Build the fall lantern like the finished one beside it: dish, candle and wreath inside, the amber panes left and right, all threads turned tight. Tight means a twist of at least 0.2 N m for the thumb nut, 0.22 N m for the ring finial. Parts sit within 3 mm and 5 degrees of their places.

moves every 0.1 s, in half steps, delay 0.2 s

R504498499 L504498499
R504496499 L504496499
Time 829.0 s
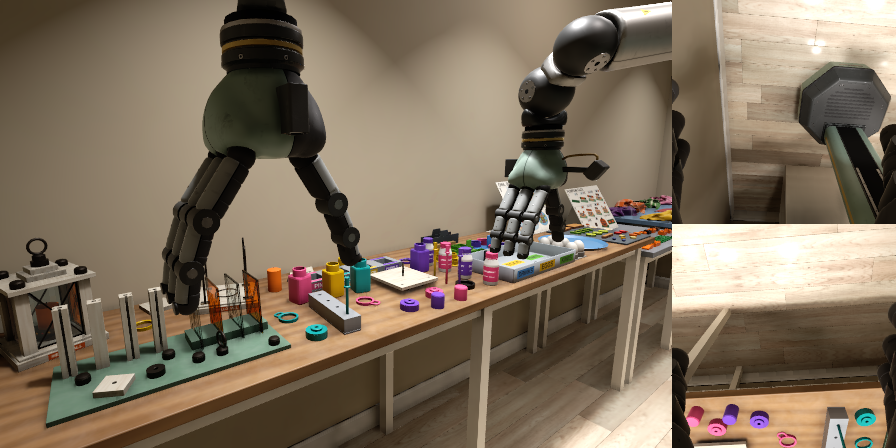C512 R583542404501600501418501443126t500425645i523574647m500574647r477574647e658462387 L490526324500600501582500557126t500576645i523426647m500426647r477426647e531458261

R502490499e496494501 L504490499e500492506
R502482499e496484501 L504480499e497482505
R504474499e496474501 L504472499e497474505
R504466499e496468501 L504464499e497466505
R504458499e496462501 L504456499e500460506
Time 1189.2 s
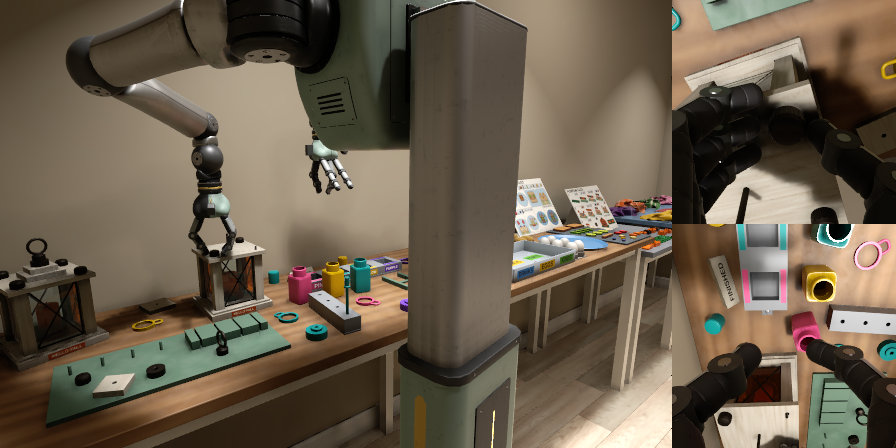C512 R488531540501600500563500422030t500476645i523602629m500523646r477601631e555430555 L418563490500600501410500456030t500525645i523478646m500477646r477478646e398463425

L501496498501386502500
L501498498500386500500e502500501
L501500498500386500500e503498503
L502498499502388499500e502496506
L503502495500388500500e501502502
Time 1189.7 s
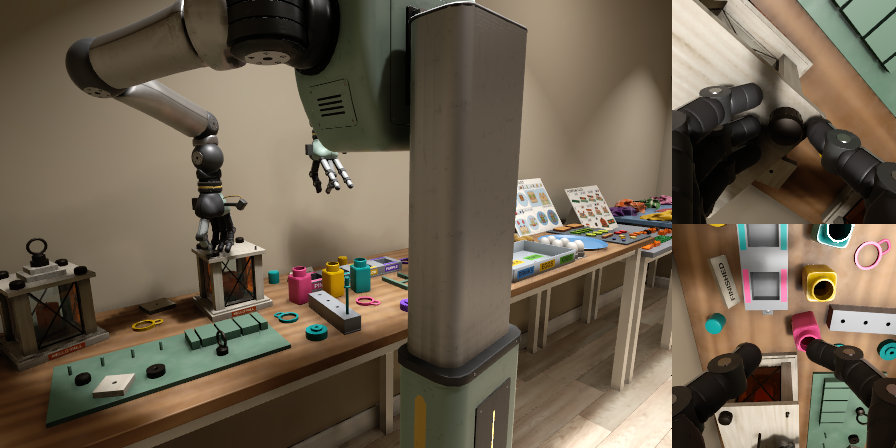C512 R488530540500600500563500422030t500476645i523602629m500523646r477601631e555430555 L418562490500600501495501400030t500525645i523478646m500477646r477478646e398464425

L499498498500388500500
L501500498500414500500
L501500498500456500500
Le501496504
hold
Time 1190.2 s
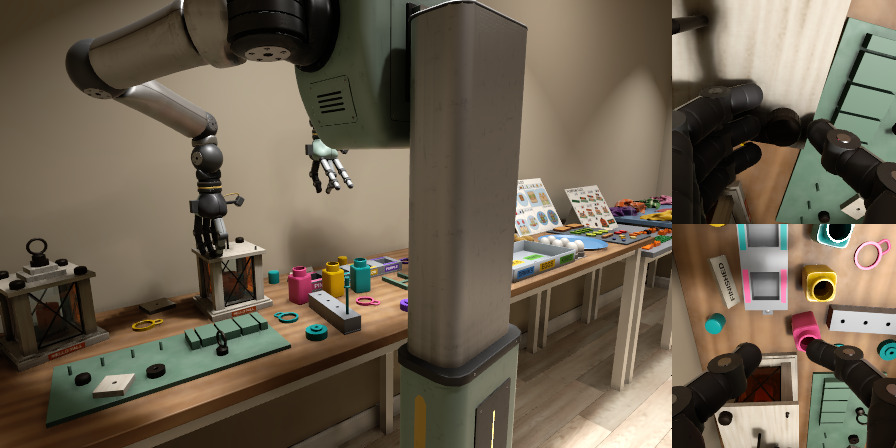C512 R488531540500600500563500422030t500476645i523602629m500523646r477601631e555430555 L419563490500600501576500435030t500525645i523478646m500477646r477478646e398466424

hold
hold
Lt500497500i500503500m500503500r500503500
Lt500495500i500504500m500505500r500505500
hold
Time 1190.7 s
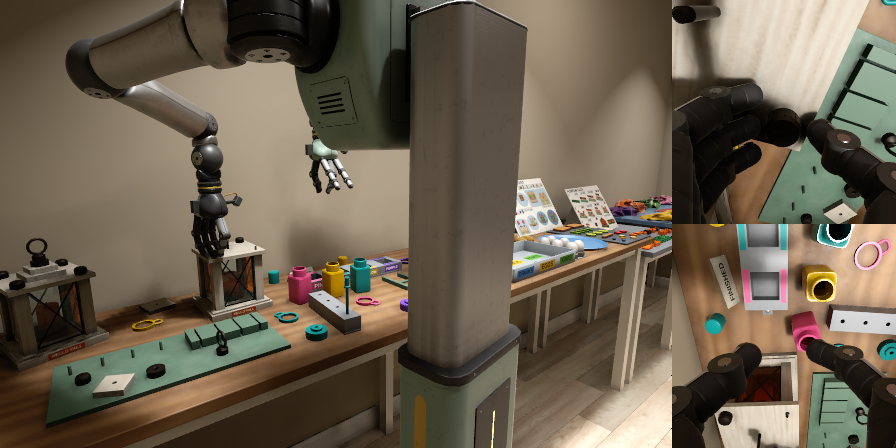C512 R488531540500600500563500422030t500476645i523602629m500523646r477601631e555430555 L419563490500600501577501436030t500524645i523478646m500477646r477478646e398465425

Lt500495500i500504500m500505500r500505500
L501498498t500495500i500504500m500500501
Lt500494498i500502499m500503499r500502499
Lt500483493i500507497m500510496r500507497
Lt500475487i500511495m500516494r500512495
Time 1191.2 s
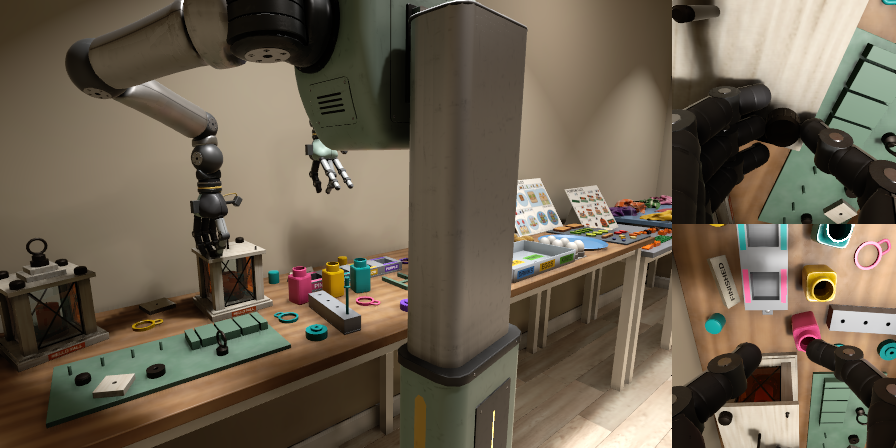C512 R488531540500600500563500422030t500476645i523602629m500523646r477601631e555430555 L419563490500600501577501436022t500519645i523483646m500480647r477484646e398465425

L499498498501524502500t500478489i500509497m500514495r500509496
L498500499501568502500t500481491i500506499m500516495r500507498
L496500499500600500500t500484493m500517494r500502500
L494498502502612499500t500486494i500500501r500500501e501476510
L494500502502612499500t500487495i500499501m500517495r500498501
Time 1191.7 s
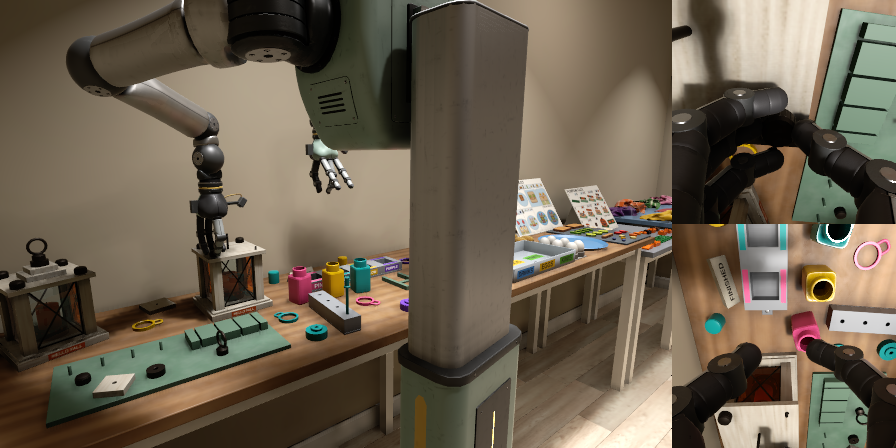C512 R489531540500600500563500422030t500476645i523602629m500523646r477601631e555430555 L419563489499600500543500410018t500514643i523493643m500479647r477495642e398464425

L497498503500614500500t500489496i500498501m500515495r500498501
L497498505500614500500t500490496i500497500r500497501e506474517
L499500504502614499500t500491497i500497501m500513496
L499500504502614499500t500491497i500497501r500497501
L499500504502614499500t500491497m500512496e508474516
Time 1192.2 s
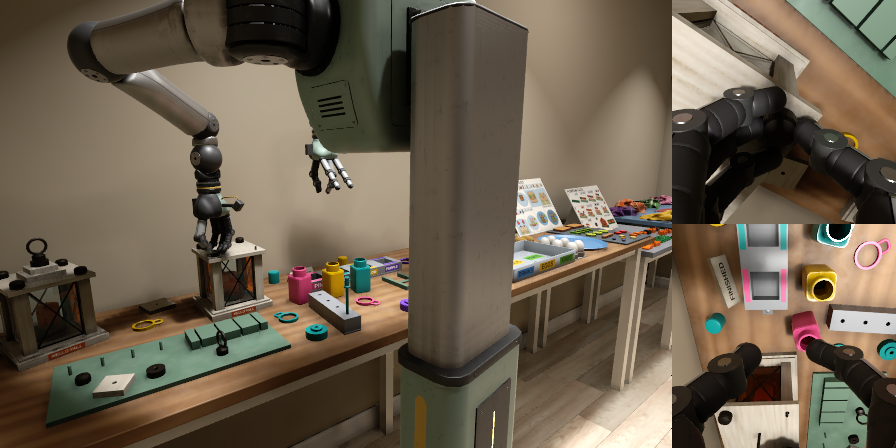C512 R488531540500600500563500422030t500476645i523602629m500523646r477601631e555431555 L418563489500600500444500417018t500516644i523491644m500480647r477492643e398457427

L501500504500614500500
L503500503501614502500
L503500503502614499500r500501500e511474518
L503500503502612499500
L505500503500612500500e507488513
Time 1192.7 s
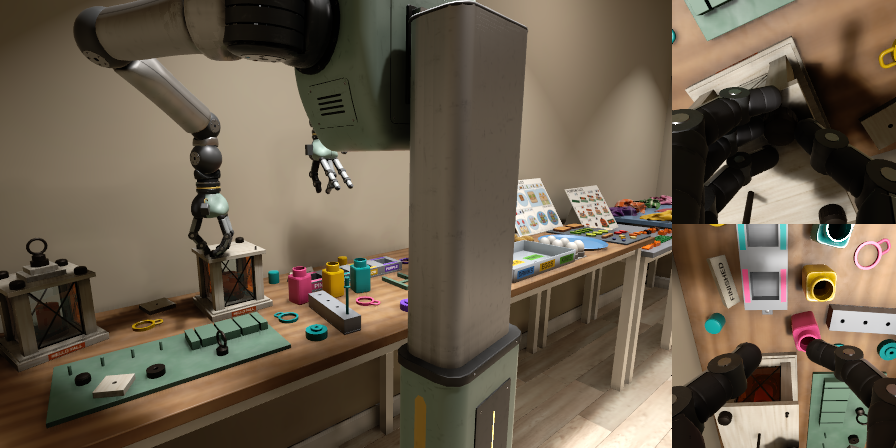C512 R488531540501600500563500422030t500476645i523602629m500523646r477601631e555430555 L417563489499600500400499508019t500516644i523489644m500480647r477490644e400449431

L505500503500614500500e504498507
L505500503499614498500e501506504
L506500500500614500500
L506500498500614500500e501506504
L506500498500614500500
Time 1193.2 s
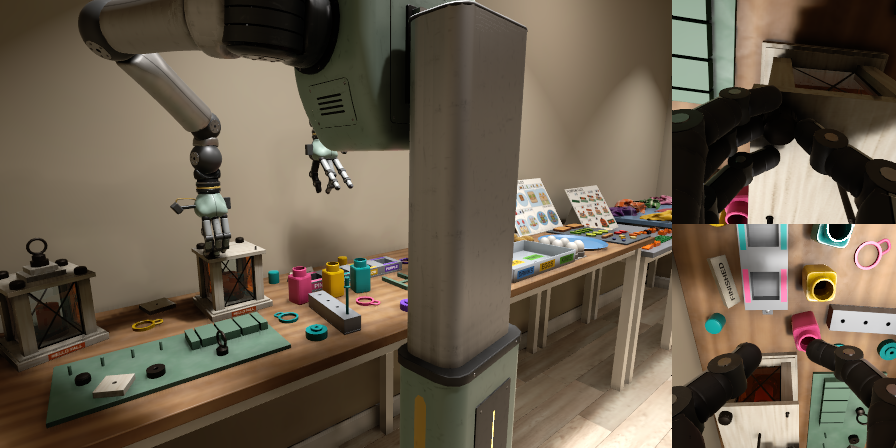C512 R488531540500600500563500422030t500476645i523602629m500523646r477601631e555430555 L417563490499600501456499590019t500516644i523489644m500479647r477491644e401447432

L506500498500614500500t500492497r500499500e501502502
L505500497500614500500e501506502
L505500497500614500500t500493498m500513496r500499501e501508502
L503500495500614500500e504504507
L503500495498614501500e501504504
